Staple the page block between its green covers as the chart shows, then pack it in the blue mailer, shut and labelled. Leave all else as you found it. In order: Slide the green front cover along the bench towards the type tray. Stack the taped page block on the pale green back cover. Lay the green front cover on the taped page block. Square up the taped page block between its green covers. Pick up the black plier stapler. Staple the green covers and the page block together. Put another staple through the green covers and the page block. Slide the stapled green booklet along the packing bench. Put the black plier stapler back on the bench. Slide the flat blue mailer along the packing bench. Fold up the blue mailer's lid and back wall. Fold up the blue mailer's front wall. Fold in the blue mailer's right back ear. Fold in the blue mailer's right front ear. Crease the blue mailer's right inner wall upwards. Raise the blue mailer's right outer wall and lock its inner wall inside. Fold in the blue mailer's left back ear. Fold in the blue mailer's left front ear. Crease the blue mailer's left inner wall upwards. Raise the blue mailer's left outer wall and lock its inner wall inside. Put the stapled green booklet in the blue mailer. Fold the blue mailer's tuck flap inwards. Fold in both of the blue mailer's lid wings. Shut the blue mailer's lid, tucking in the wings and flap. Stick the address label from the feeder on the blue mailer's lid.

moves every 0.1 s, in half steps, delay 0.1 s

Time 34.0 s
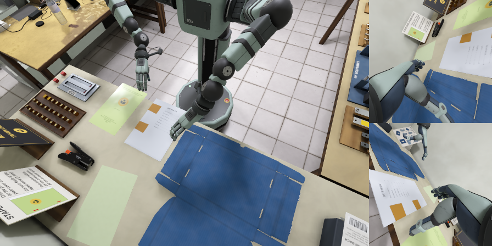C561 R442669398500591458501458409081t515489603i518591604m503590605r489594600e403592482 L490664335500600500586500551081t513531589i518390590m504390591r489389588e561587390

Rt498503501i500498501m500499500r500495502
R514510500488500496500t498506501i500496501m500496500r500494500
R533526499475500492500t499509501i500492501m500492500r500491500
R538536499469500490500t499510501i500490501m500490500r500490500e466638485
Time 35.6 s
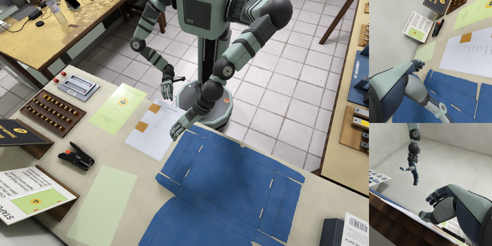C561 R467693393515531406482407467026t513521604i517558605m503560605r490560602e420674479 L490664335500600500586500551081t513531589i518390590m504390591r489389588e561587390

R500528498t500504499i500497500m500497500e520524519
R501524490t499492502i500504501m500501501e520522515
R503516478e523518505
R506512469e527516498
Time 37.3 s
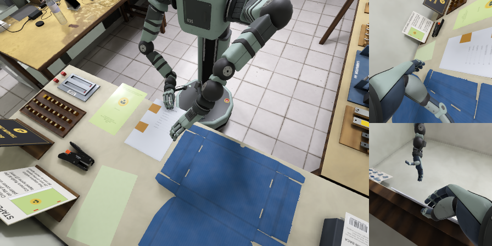C561 R468700385515531406482407467010t512529605i517551605m503551606r489553603e430683482 L490664335500600500586500551081t513531589i518390590m504390591r489389588e561587390

Rt500505500i500495500m500493499r500493499
Rt500506500i500495500m500492499r500493499
Rt500506500i500494500m501497499r500497499
Rt500508499i500494499
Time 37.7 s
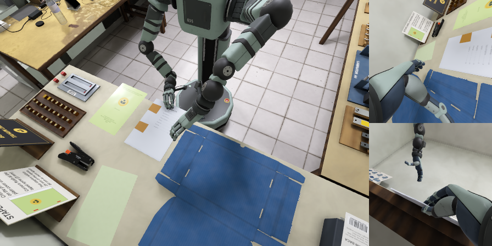C561 R468700385515530406482407467003t512532606i518546606m502548607r489550604e430683482 L490664335500600500586500551081t513531589i518390590m504390591r489389588e561587390

Rt500504499i500493498m501497498
Rt501510497i500495498m500493497r501496498
Rt501517493i499491496m500491496r501495498
Rt502524490i498487494m501489495r501494498
Rt502524489i498486494m501489495r501495498
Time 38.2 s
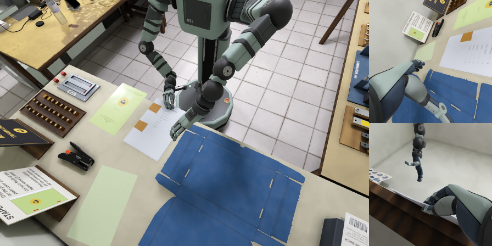C561 R468700385515530406482407467000t513534605i518545606m503549607r489550603e430683482 L490664335500600500586500551081t513531589i518390590m504390591r489389588e561587390

hold
hold
hold
R498492500511502493500
R496480497522502489500
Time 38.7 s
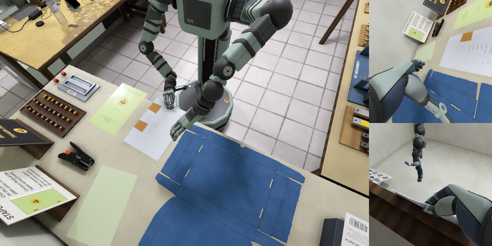C561 R469700384515531406482407467000t511534605i516545606m503548607r490550603e430683482 L490664335500600500586500551081t513531589i518390590m504390591r489389588e561587390

R495470495524500487500r500497499
R495466495524500487500
R497466495524500487500
R497464495524500487500r500499500
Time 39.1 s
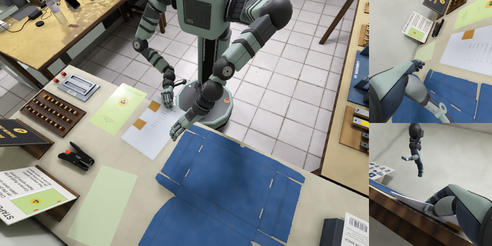C561 R468694383518546413473417451000t511534605i516545606m504546606r490546601e422678482 L490664335500600500586500551081t513531589i518390590m504390591r489389588e561587390

R495456493524500487500
R495448493524500487500e469466494
R493444491524500487500e467462491
R493442491526500488500r500499500e465456489
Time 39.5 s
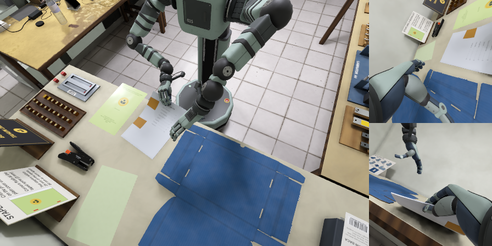C561 R467684381524560424465432435000t511534605i516545606m504546606r490546602e414669480 L490664335500600500586500551081t513531589i518390590m504390591r489389588e561587390

R495442491526500488500e465448487
R493440493524502487500
R493424495516502490500t504523490r500499499
R496410497509500495500
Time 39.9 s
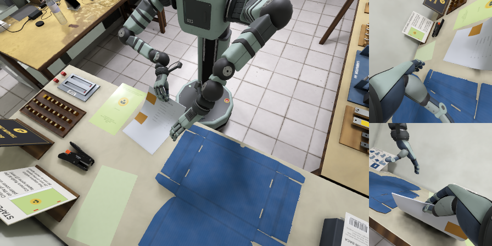C561 R466673379530569434459447426000t511535605i516545606m504546606r490545602e408660478 L490664335500600500586500551081t513531589i518390590m504390591r489389588e561587390

R498406498507500497500e480430471
R496414497507500497500e487414460
R491410491506500499500e493406452
R484406482e504414454
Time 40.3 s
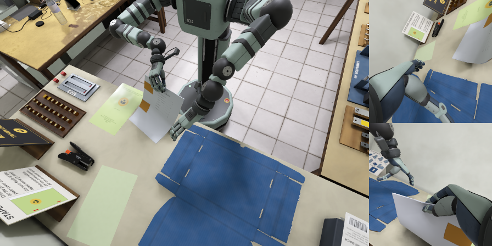C561 R465651378532571437458451423000t511535605i516545606m504545606r490545601e403641470 L490664335500600500586500551081t513531589i518390590m504390591r489389588e561587390

R484400473e510424457
R482400471e513430465
R482400469e516436470
R484400471
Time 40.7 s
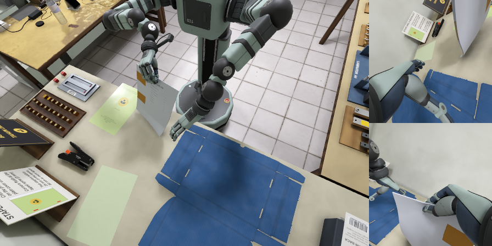C561 R462632372532572439458453423000t511535605i516545606m504545606r490545601e405629464 L490664335500600500586500551081t513531589i518390590m504390591r489389588e561587390

R471418488500502500500
R447454517502504502500
R428480538503504505500e468494544
R423488546503504507500e466502556
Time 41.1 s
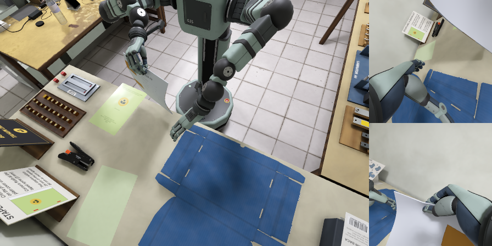C561 R453618372530573439457453423000t511535605i516545606m504545606r490545601e405618464 L490664335500600500586500551081t513531589i518390590m504390591r489389588e561587390

R423490544501504506500e466502556
R427492542503504507500e469492564
R429490543503504505500e470486567
R429488543503504505500 Le501508496
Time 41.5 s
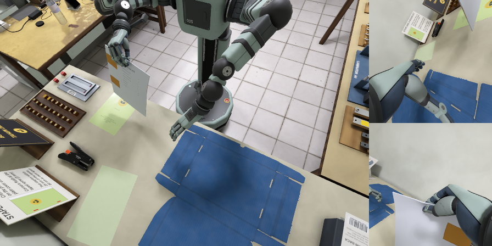C561 R435616382525576440457453423000t511535605i516545606m504545606r490545601e396616480 L490664335500600500586500551081t513531589i518390590m504390591r489389588e561587390

R427490544503502507500
R427492542503502507500
R425488542503504505500
R427490544503504505500e490492559
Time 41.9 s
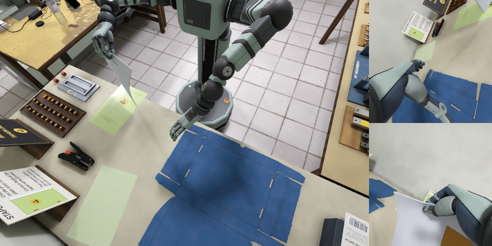C561 R418615391521578441457453423000t511534605i515545606m504545606r490545601e393616494 L490664335500600500586500551081t513531589i518390590m504390591r489389588e562588390

R427488544503504507500e493488562
R429490543503504507500e496494554
R445492533e498504530
R473494516502502502500e499504510
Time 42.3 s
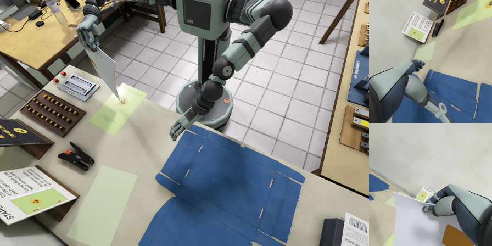C561 R405613399516580442457453423000t511534605i515545606m504545606r490545601e392615504 L490664335500600500586500551081t513531589i518390590m504390591r489389588e562588390

hold
hold
hold
hold
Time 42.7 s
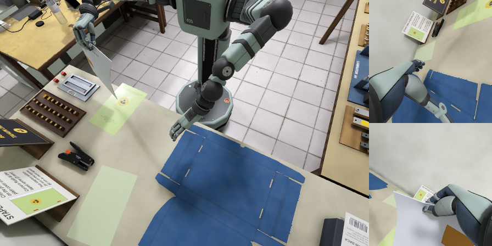C561 R402613399516580442457453423000t511534605i516545606m504545606r490545601e391615506 L490664335500600500586500551081t513531589i518390590m504390591r489389588e562588389

hold
hold
hold
hold
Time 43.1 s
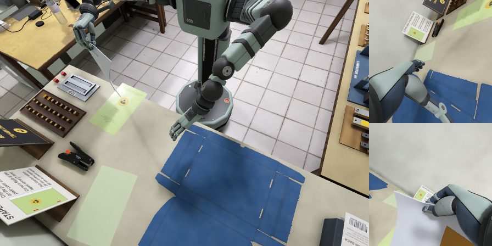C561 R403613399516580442457453423000t511534605i515545606m504545606r490545601e391615505 L490664335500600500586500551081t513531589i518390590m504390591r489389588e562588389

hold
hold
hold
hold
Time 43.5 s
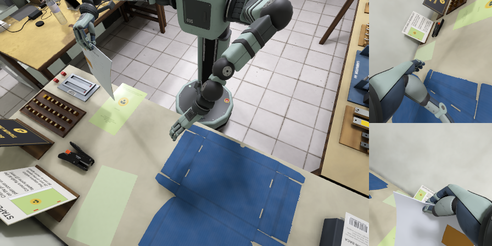C561 R403613399516580442457453423000t511534605i516545606m504545606r490545601e391615505 L490664335500600500586500551081t513531589i518390590m504390591r489389588e562588389

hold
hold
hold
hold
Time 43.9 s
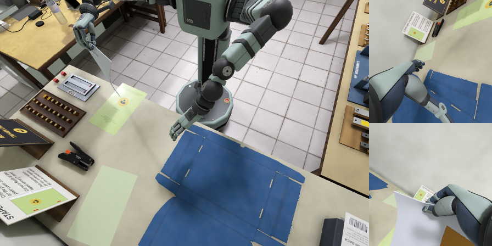C561 R403613399516580442457453423000t511534605i515545606m504545606r490545601e391615505 L490664335500600500586500551081t513531589i518390590m504390591r489389588e562588389

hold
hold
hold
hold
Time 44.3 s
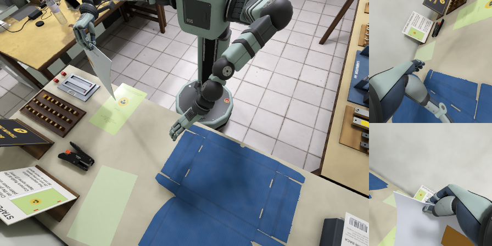C561 R403613399516580442457453423000t511534605i516545606m504545606r490545601e391615505 L490664335500600500586500551081t513531589i518390590m504390591r489389588e562588389

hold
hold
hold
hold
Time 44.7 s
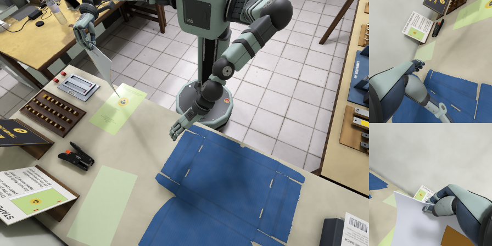C561 R403613399516580442457453423000t511534605i516545606m504545606r490545601e391615505 L490664335500600500586500551081t513531589i518390590m504390591r489389588e562588389

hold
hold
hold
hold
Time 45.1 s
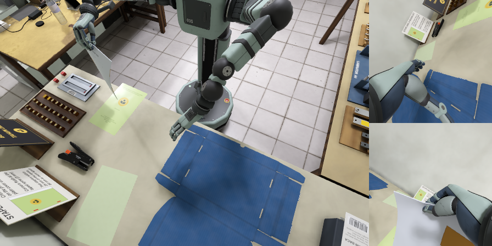C561 R403613399516580442457453423000t511534605i516545606m504545606r490545601e391615505 L490664335500600500586500551081t513531589i518390590m504390591r489389588e562588389

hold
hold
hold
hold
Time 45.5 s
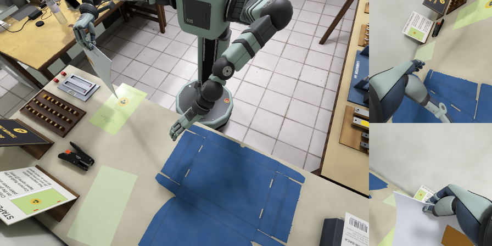C561 R403613399516580442457453423000t511534605i516545606m504545606r490545601e391615505 L490664335500600500586500551081t513531589i518390590m504390591r489389588e562588389

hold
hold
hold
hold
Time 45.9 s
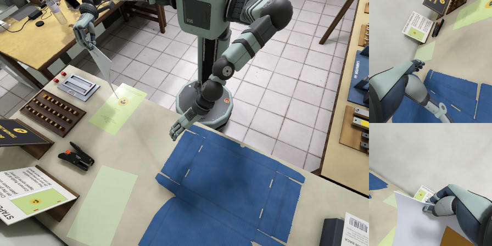C561 R403613399516580442457453423000t511534605i516545606m504545606r490545601e391615505 L490664335500600500586500551081t513531589i518390590m504390591r489389588e562588389

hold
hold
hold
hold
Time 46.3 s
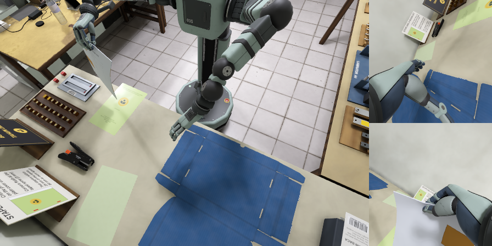C561 R403613399516580442457453423000t511534605i516545606m504545606r490545601e391615505 L490664335500600500586500551081t513531589i518390590m504390591r489389588e562588389

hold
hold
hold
L462504515495494507500
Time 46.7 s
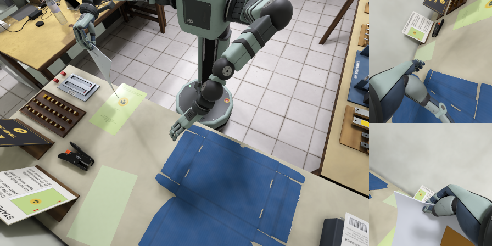C561 R403613399516580442457453423000t511534605i515545606m504545606r490545601e391615505 L490664335500600500586500551081t513531589i518390590m504390591r489389588e562588389

L419510529490488513500
R502498502 L402514535488486514500
L398514536488486514500
L400512536488486516500
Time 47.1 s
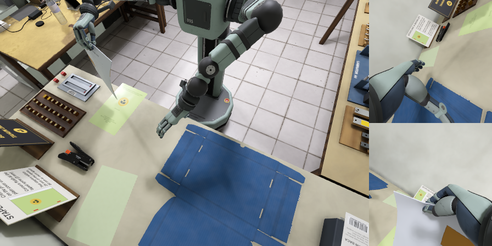C561 R403613399516580442456453423000t511534605i516545606m504545606r490545601e391615505 L473666340492599493581511558081t513531589i518390590m504389591r489389588e555589389

L402512535488488516500
L404514533488488514500
L404514535490486515500e418534511
L404512535488486516500e417540515
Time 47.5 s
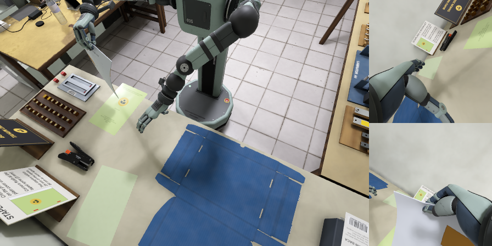C561 R403613399516580442457453423000t511534605i515545606m504545606r490545601e391615505 L448670348481597482572526565081t513531589i518390590m504389591r489389588e535594391

L411512532488488514500
L447506521493492509500
L485500508
hold
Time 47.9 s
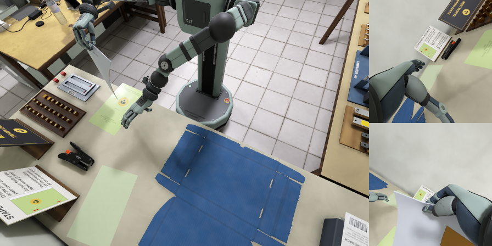C561 R402613400516580442456453423000t511534605i515545606m504545606r490545601e391615505 L435672352476594476566534567081t513531589i518390590m504389591r489389588e524599394

hold
hold
hold
hold
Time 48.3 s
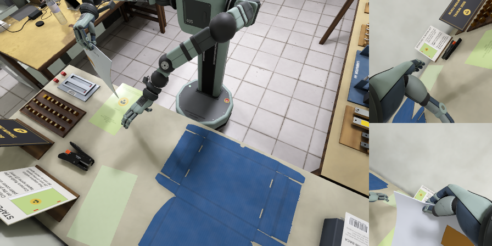C561 R403613399516580442457453423000t511534605i515545606m504545606r490545601e391615505 L435671352476594476566534567081t513531589i518390590m504389591r489389588e524599394

hold
hold
R504496501 B505500500
B514500500
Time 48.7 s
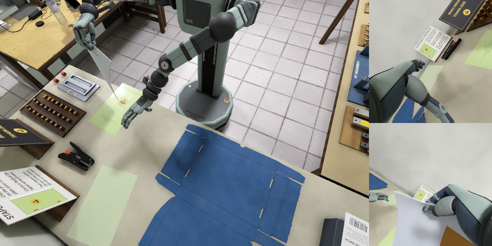C561 R403613399516580442456453423000t511534605i516545606m504545606r490545601e391615505 L435671352476594476566534567081t513531589i518390590m504389591r489389588e524599394

B524500500
B533501500
B540501500
B545501500
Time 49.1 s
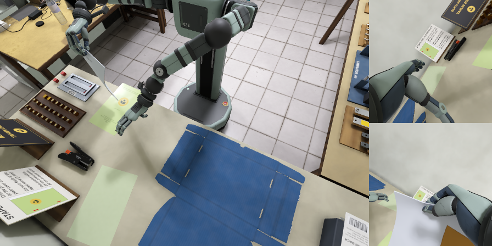C561 R397613389516580442456453423000t511534605i515545606m504545606r490545601e387615497 L430671342476594475566534567081t513531589i518390590m504389591r489389588e519599386

B548501501
B550501501
B550501500
B548501500
